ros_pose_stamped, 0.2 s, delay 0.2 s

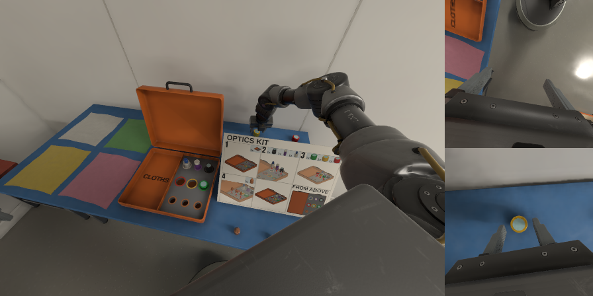R 659 -515 41, 31 -16 -94, -46 -89 0, 56. L 360 339 345, 0 0 -100, -87 50 0, 110. Base. Head -26 49. Camera 121 -34 681, 59 -29 -75, -43 -90 0
right_pose: {position: {x: 0.6588, y: -0.5148, z: 0.0411}, orientation: {x: 0.957, y: -0.231, z: 0.170, w: 0.042}}
right_gripper: {position: 0.0563}
left_pose: {position: {x: 0.3605, y: 0.3394, z: 0.3448}, orientation: {x: 0.500, y: -0.866, z: 0.002, w: 0.001}}
left_gripper: {position: 0.1100}
base: {forward: 0.0000, left: 0.0000, turn_left: 0.000}
head: {pan: -0.450, tilt: 0.851}

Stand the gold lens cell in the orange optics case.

right_pose: {position: {x: 0.6634, y: -0.5163, z: 0.0285}, orientation: {x: 0.957, y: -0.231, z: 0.172, w: 0.042}}
left_pose: {position: {x: 0.3605, y: 0.3398, z: 0.3450}, orientation: {x: 0.500, y: -0.866, z: 0.002, w: 0.001}}
